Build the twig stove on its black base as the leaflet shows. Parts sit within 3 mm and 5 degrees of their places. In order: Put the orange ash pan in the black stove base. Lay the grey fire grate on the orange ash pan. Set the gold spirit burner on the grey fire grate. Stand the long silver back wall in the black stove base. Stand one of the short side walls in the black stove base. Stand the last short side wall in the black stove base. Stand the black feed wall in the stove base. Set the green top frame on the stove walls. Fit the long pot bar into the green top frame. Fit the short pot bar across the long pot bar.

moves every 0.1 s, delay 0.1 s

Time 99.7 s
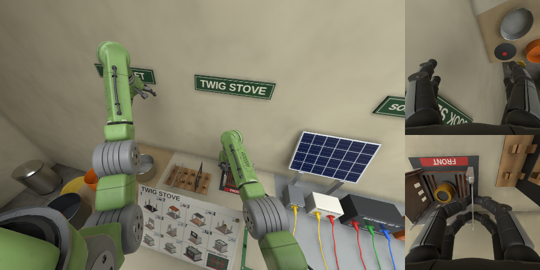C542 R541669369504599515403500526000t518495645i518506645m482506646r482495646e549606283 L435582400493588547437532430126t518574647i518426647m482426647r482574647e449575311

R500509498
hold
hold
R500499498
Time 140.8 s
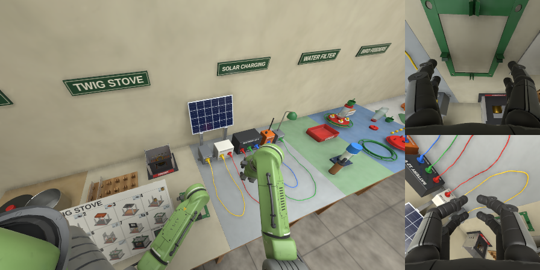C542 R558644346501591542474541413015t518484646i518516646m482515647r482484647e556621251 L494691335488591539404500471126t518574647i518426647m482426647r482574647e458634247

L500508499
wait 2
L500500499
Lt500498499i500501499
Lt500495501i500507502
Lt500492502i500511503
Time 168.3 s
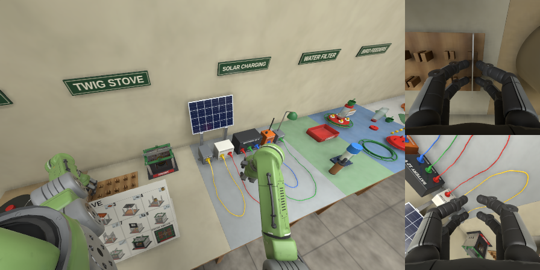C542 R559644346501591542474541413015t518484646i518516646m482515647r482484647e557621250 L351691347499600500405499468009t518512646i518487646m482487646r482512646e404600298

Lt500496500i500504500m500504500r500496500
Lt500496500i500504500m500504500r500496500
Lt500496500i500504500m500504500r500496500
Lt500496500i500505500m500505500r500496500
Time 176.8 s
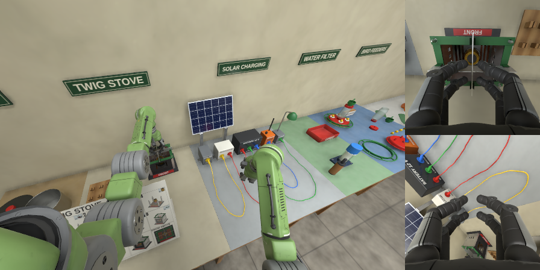C542 R558644346501591542474541413015t518484646i518516646m482515647r482484647e557622250 L439657396500600502406501466024t518521646i518480646m482480646r482520646e449595316

L504460478513500502500
L504459474515500503500
L504460473516500503500
Re500499502 L504463475515500503500e506519463
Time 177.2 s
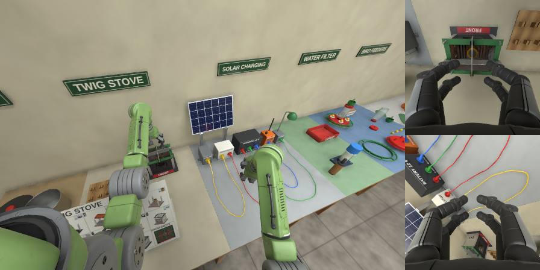C542 R558644346501591542474541413015t518484646i518516646m482515647r482484647e557621250 L440643389498598519406505466049t518533646i518468646m482468646r482533646e451601303

L504471480512500502500
L503479486509500502500
L502488493
L501496497501500500500
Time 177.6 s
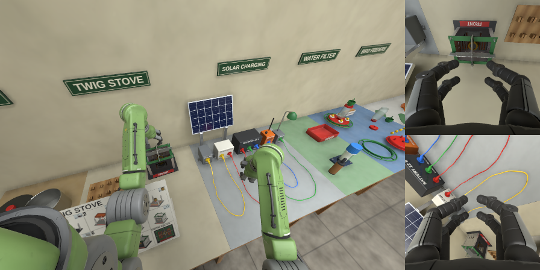C542 R558644346500591542474541413015t518484646i518516646m482515647r482484647e556621251 L441630382495593537406508468050t518533646i518467646m482467646r482533646e453607291

hold
hold
hold
hold
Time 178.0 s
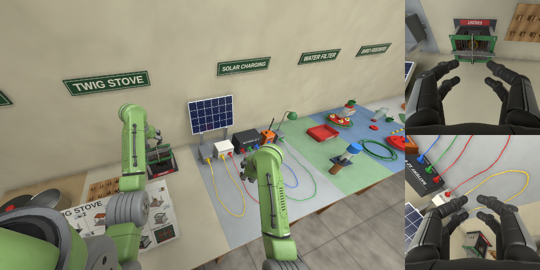C542 R558644346501591542474541413015t518484646i518516646m482515647r482484647e557621250 L441629381495592538406508468050t518533646i518467646m482467646r482533646e453607290

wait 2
L500500499
hold
L500500499
hold
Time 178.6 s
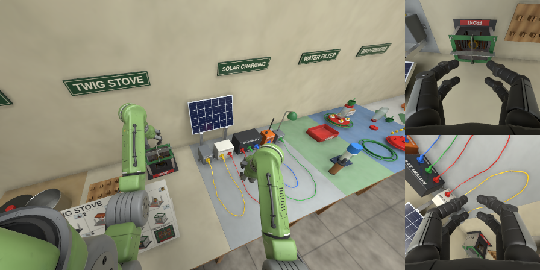C542 R558644346501591542474541413015t518484646i518516646m482515647r482484647e557621250 L441629381495593538406508468050t518533646i518467646m482467646r482533646e453607290

hold
hold
hold
hold
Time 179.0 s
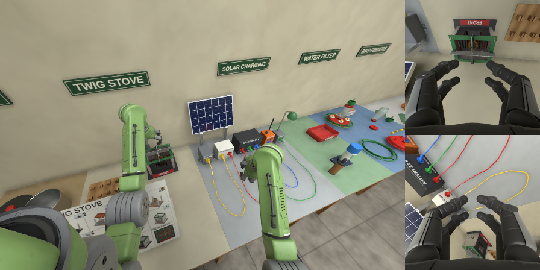C542 R558644346501591542474541413015t518484646i518516646m482515647r482484647e556621250 L441629381495592538406508468050t518533646i518467646m482467646r482533646e453607290

L500499499
hold
hold
hold
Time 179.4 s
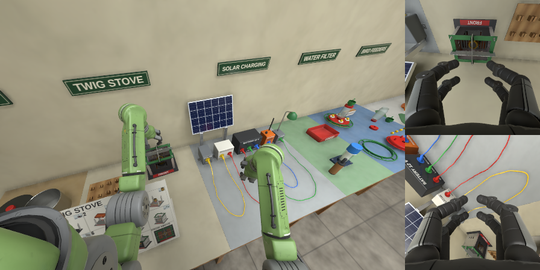C542 R558644346501591542474541413015t518484646i518516646m482515647r482484647e556621250 L441629381495592538406508468050t518533646i518467646m482467646r482533646e453607290

done
